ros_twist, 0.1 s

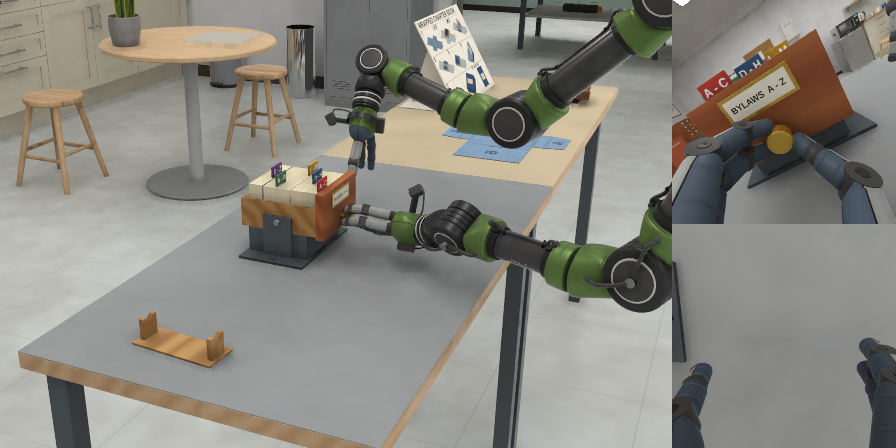R 632 -465 72, 8 -2 -100, -18 -98 0, 126, tips 0 -79 143, 12 78 145, -12 77 145. L 629 -201 72, 94 -34 0, -27 -76 -59, 15, tips 0 15 145, 12 -18 147, -12 -16 146. Base. Camera 538 1353 691, 7 -92 -37, -100 -8 0

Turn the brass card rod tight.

right_twist: {linear: {x: 0.000, y: 0.000, z: 0.000}, angular: {x: 0.00, y: 0.00, z: 0.00}}
right_gripper: {position: 0.126}
right_thumb: {thumb_x: 0.000, thumb_y: 0.000, thumb_z: 0.000}
right_index: {index_x: 0.000, index_y: 0.000, index_z: 0.000}
right_middle: {middle_x: 0.000, middle_y: 0.000, middle_z: 0.000}
left_twist: {linear: {x: 0.002, y: 0.014, z: -0.002}, angular: {x: 1.76, y: -0.64, z: 0.07}}
left_gripper: {position: 0.000}
left_thumb: {thumb_x: 0.000, thumb_y: 0.000, thumb_z: 0.000}
left_index: {index_x: 0.000, index_y: 0.000, index_z: 0.000}
left_middle: {middle_x: 0.000, middle_y: 0.000, middle_z: 0.000}
cmd_vel: {linear: {x: 0.000, y: 0.000}, angular: {z: 0.00}}
